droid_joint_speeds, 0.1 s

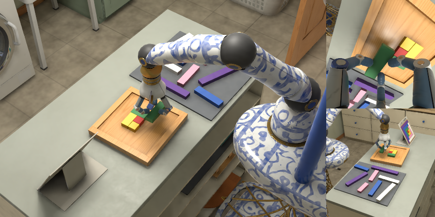R joints -61 41 -47 100 35 58 -4, 473 216 81, -4 -1 -100, 100 8 -4, 36, tips 0 -27 133, 22 14 132, -21 14 132. Torso joints 533. Base. Camera -224 1037 1315, 41 -51 -75, -79 -62 -1

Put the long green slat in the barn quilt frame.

[0.09, 0.30, 0.16, -0.40, 0.06, 0.17, 0.19, 0.77, 0.000, 0.000, 0.000, 0.000, 0.000, 0.000, 0.000, 0.000, 0.000, 0.000, 0.000, 0.000, 0.00]
